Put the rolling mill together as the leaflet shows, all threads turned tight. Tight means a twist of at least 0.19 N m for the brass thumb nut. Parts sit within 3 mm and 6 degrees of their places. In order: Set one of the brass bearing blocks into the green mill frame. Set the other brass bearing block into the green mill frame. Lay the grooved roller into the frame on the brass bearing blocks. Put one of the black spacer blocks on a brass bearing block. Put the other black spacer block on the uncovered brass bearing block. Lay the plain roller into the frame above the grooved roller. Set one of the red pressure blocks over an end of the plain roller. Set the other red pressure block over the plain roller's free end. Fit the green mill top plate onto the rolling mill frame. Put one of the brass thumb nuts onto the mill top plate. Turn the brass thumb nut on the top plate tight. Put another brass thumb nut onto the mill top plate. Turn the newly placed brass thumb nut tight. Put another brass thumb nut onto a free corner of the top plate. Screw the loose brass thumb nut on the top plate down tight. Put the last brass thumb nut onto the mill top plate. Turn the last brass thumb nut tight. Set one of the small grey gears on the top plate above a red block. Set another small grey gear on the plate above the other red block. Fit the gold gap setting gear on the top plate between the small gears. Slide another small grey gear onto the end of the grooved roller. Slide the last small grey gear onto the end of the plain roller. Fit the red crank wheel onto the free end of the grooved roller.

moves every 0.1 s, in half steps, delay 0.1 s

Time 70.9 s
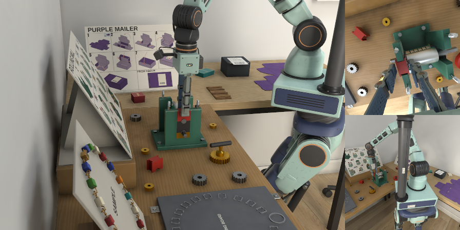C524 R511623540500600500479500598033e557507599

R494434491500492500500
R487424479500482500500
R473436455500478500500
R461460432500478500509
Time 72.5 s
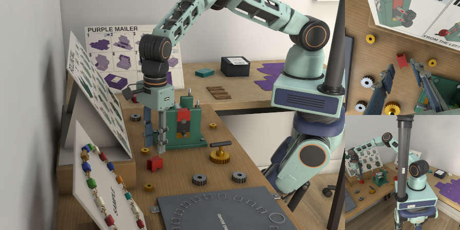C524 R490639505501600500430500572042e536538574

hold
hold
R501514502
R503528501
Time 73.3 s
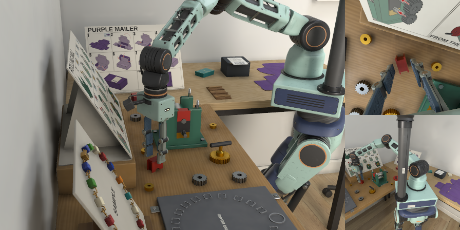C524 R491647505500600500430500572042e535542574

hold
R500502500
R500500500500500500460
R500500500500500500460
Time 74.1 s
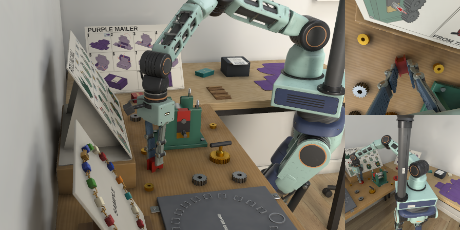C524 R490649505500600500430500572023e535543573

hold
hold
R508476499500504500500
R517450500500506500500
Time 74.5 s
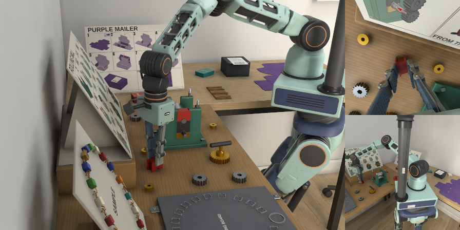C524 R491649505500600500431500572023e535543573

R531424507500512500500
R539412516500516500500e525430531
R543404530500518500500e532426541
R542406544501518497500
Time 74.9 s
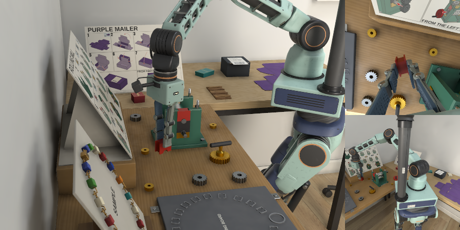C524 R498629509499600500439500580023e541527580

R539412558501520497500
R535420565501520497500
R530426574501518497500
R526432584501518497500
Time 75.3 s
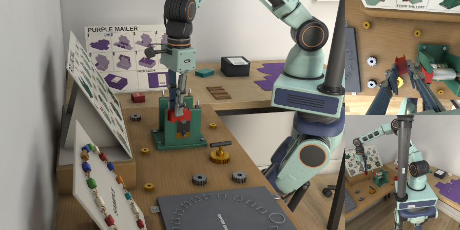C524 R505613520499600500450500587023e550514589

R521444593501518497500e557450561
R515456600501518497500e557456561
R507476607501520497500e552466554
R500496606502520499500e543476547
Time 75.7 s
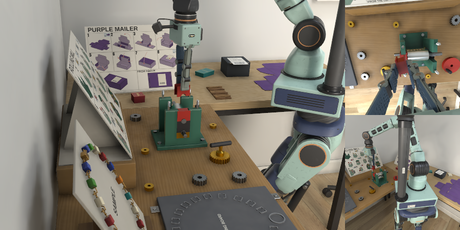C524 R509602541500600499463500593023e563502602

R490520601502518499500e526490541
R482538587502516499500
R480546567502514499500
R484536539500510500500
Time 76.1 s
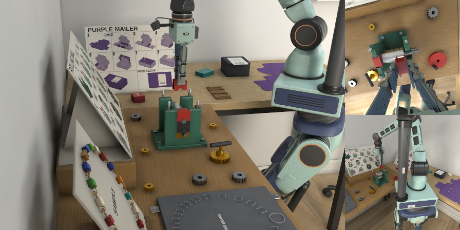C524 R506608563501600500477500597023e569500612

R492518516
hold
R500500500
hold
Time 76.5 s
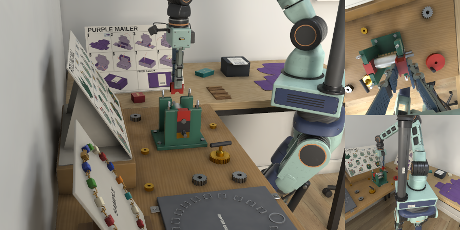C524 R505611565500600500479500598023e568501613

R500502500
R500510500
R499518498
R499518498501500502500
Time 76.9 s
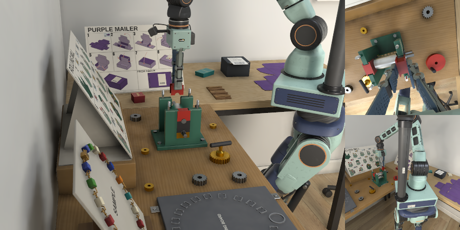C524 R505613565500600500479500598023e567501613

R500516500
R500518500
R500522500
R500530500
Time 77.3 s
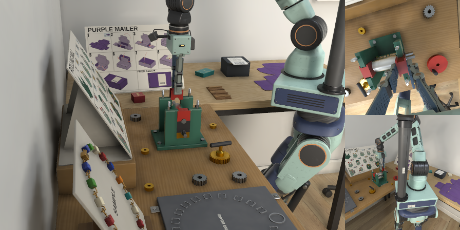C524 R505617565500600500479499598023e565502613

R500534500
R500528500
R500518500
R500508500
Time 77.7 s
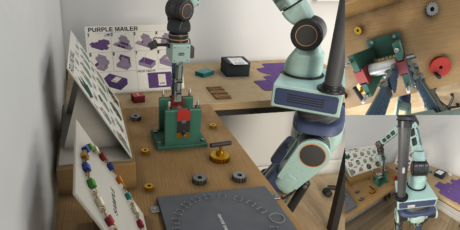C524 R505623565500600501479499598023e562504612

R500502500
hold
hold
R500500500500500500510
hold
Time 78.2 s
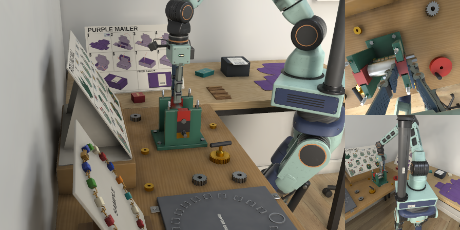C524 R505624565500600501479499598023e562505612

hold
hold
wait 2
R500478500
R502458499
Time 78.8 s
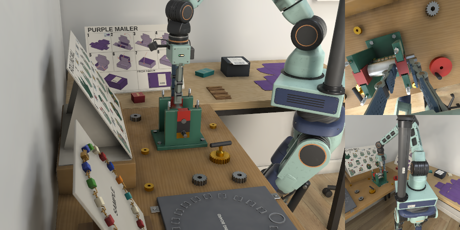C524 R505624565500600501479499598033e562505612

R502466499e524480484
Re520478464
Re517478452
R500500500e515480453
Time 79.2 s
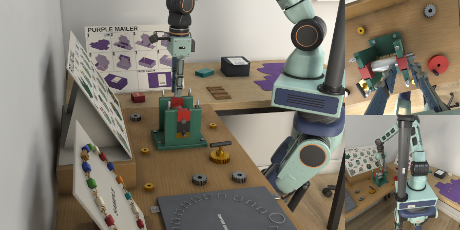C524 R505618565500600500479500598033e566501608

Re516484455
Re516486455
Re512488456
Re513490458
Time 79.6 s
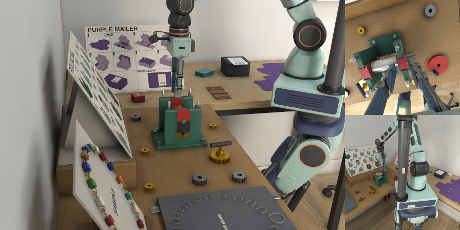C524 R505618565500600501479499598033e570497598

Re512494461
Re512494461
R499498498e510496461
R499498498500500500500e510496461
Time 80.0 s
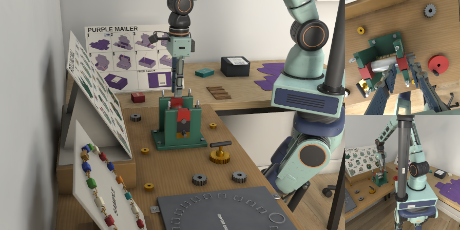C524 R505618565500600501479499598033e572495589

R500500500e510498461
Re509500464
R521484504498502496500e526490479
R554456510495508493500
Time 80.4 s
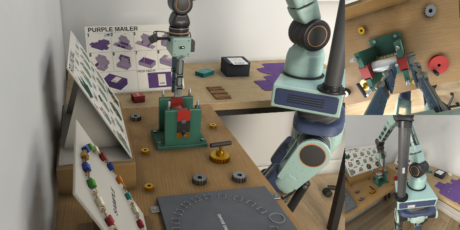C524 R505618565500600501479499598033e575495581

R578438522495510493500
R583438533496510491500
R577446546496510491500
R574454560496510491500
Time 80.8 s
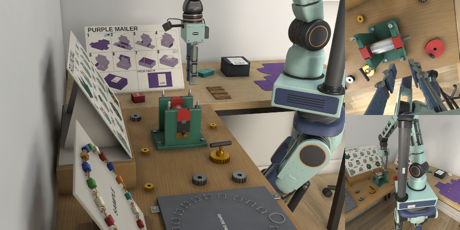C524 R520606569504600497485504599033e589488585

R571462575499510492500
R564470582499510492500
R553480588500510494500
R547486595501510493500
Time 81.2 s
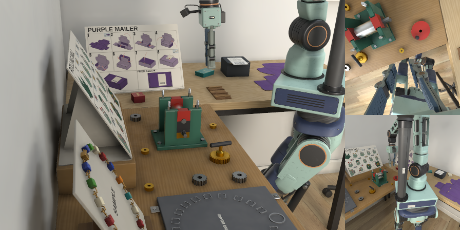C524 R535597585509599494493507600033e605484592

R541492600502510495500
R533498603500510496500
R529502607503510497500
R524506607503510497500
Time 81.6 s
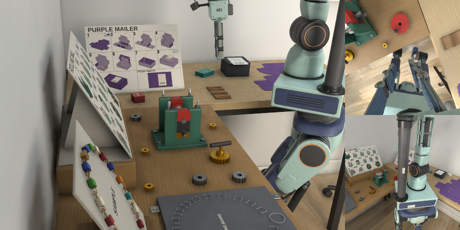C524 R544595606511599492501508600033e612483595

R520510606504510498500
R516512608504510500500
R511514606504510500500
R506518605504510500500
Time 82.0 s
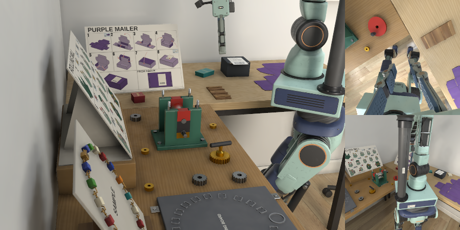C524 R549597630511599493509506599033e608484597

R502520605505510502500
R501522608506510504500
R497524605507510506500
R494526606509510505500e440522533
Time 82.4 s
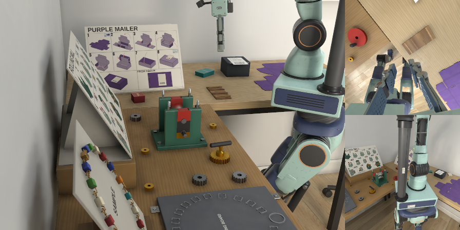C524 R550601653509599494516505599033e596486603

R490526603509510505500
R486526603507510508500
R485528606508510510500
R481528603508510510500
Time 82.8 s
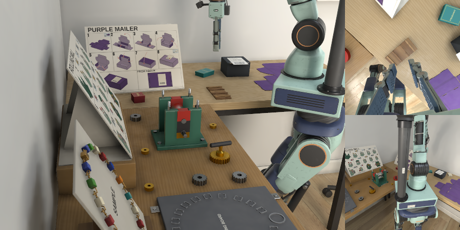C524 R548607676505600498524501597033e583492612

R476530600508510510500
R474532599509510511500
R469532599510510513500
R467532598508510514500
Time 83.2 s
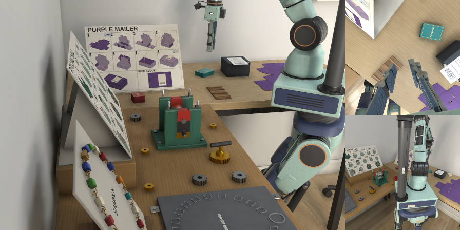C524 R543614698498600502531498595033e575501626

R461534596508510514500
R457534595509510516500
R449534592509510518500
R444536590509510518500
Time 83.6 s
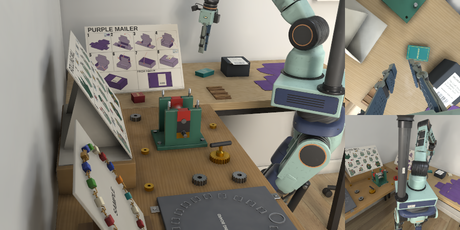C524 R536622720489599508538497592033e571512640

R439536583510510520500e485562547
R430534578510510520500e486564545
R422532573511510521500e489564541
R414534563511510521500e489566537
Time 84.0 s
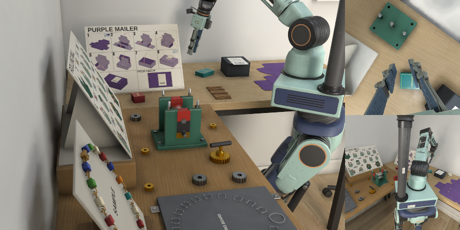C524 R524630738477596515546497589033e568527652

R408530550511510521500e487564527
R402526536510508524500
R412518523509508522500
R432510508509506516500
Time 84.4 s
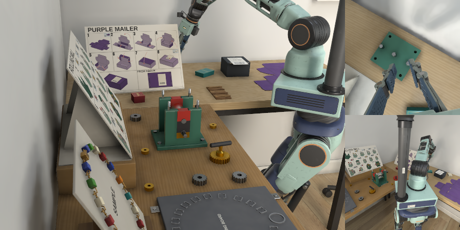C524 R505637750464590523552499586033e565542659

R456504498505504511500
R480500498
R496498500501500502500
hold
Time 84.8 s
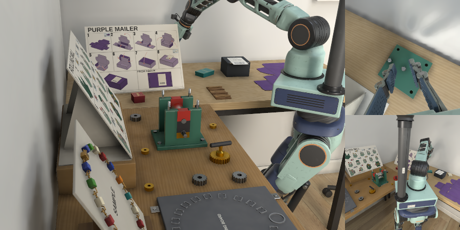C524 R495638751458587527555500584033e563546659

hold
hold
R497518499
R495536498499500498500
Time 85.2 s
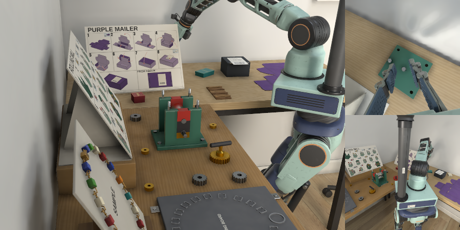C524 R495638751458586527554500584033e563545659

R496548500
R497546499
R500540500
R498526501
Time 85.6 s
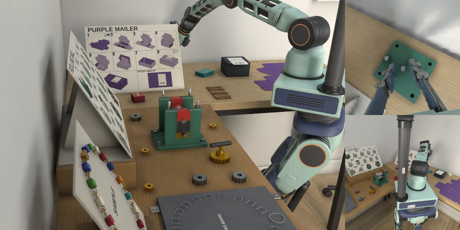C524 R494648751459587527554500584033e562551661

R500514500
R500504500
hold
R500500500500500500467
hold
